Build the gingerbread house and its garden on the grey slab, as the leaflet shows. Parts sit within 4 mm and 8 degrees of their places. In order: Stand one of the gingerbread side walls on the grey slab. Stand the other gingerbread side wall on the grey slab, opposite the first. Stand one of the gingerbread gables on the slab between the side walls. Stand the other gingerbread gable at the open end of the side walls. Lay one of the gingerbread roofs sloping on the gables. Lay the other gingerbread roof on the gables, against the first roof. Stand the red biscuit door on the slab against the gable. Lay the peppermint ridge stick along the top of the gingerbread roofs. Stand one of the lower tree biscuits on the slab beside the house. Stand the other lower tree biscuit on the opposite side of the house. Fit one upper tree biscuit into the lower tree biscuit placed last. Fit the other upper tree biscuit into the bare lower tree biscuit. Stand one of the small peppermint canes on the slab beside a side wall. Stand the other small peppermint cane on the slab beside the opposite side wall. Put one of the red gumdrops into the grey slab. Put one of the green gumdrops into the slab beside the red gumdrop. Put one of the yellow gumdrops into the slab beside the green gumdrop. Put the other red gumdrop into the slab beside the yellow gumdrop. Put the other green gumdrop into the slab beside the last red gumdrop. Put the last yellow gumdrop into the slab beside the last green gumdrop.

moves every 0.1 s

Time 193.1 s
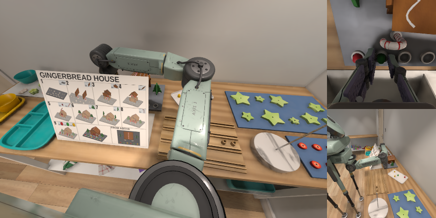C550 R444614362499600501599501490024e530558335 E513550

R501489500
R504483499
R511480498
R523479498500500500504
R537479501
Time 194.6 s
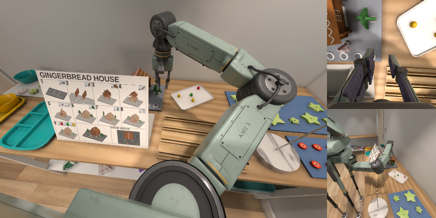C550 R504591367499600501600501490028e570554309 E513550

R554506504e521489469
R555508504e520497472
R553511504
R552516504
R548521503
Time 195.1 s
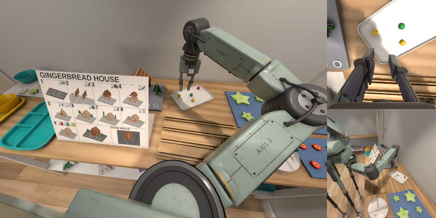C550 R530596369499600500600501490028e581555295 E513550

R541526502
R529526502500500499500
R515520501
R505512501
R501505500
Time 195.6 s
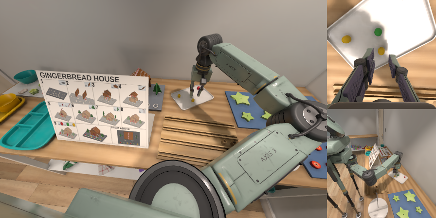C550 R546608370499600500600501490028e586562290 E513550

hold
hold
R500505500
R500511500
R500515500
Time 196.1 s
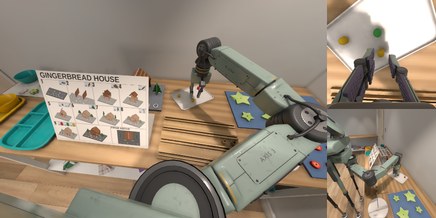C550 R546611370500600500599500490028e586563290 E513550

R499515500
R500513499
R500510500500500499500
R500507500
R499506500
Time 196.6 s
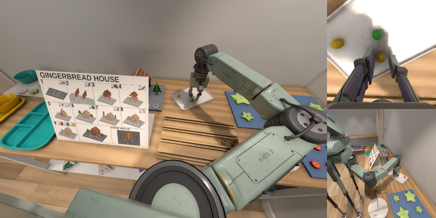C550 R546617370501600500600499490028e587566290 E513550

R500504500
hold
hold
R500500500500500500486
hold
hold
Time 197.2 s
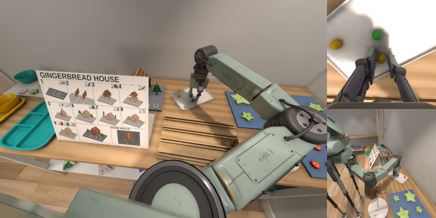C550 R546618370501600500600499490021e587566290 E513550

hold
hold
hold
R500497500
R500490500
R497484498
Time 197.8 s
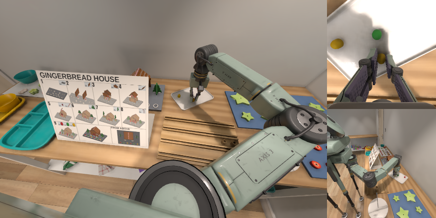C550 R546616370501600500599499490016e587566290 E513550

R492481495
R481483492
R468485490
R457488490
R451492490
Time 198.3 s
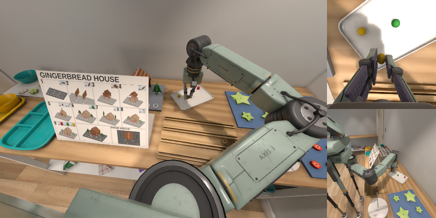C550 R533607366501600501599499490016e584560293 E513550

R449495490
R450498490
R448500491
R449500493
R448500494
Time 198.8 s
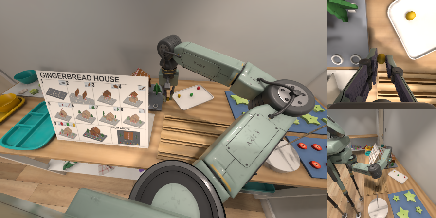C550 R505606361501600500599499490016e575556305 E513550

R448500495
R448500497
R449500499
R447501501
R448502503
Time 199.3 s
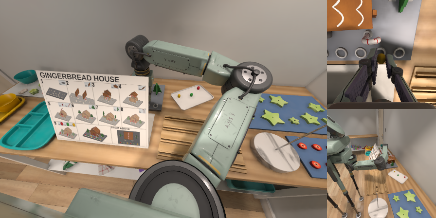C550 R477606360501600500599499490016e558553320 E513550

R450504503
R454508502
R465510502
R479510502
R490508502
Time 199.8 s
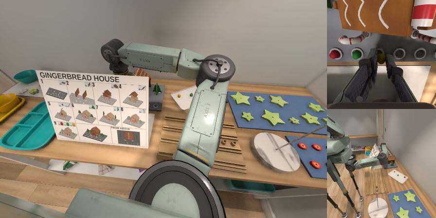C550 R457610361501600500599499490016e541554330 E513550

R497504501
hold
hold
hold
R500501500
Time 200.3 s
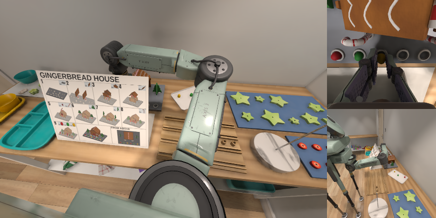C550 R455611361500600500599500490016e540555331 E513550

R500503500500500501500
R500505499
R500505500
R500505500
R500505500
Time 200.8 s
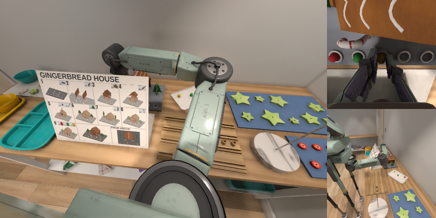C550 R456614361500600500599500490016e541556331 E513550

hold
R500501500
hold
hold
R500500500500500500508
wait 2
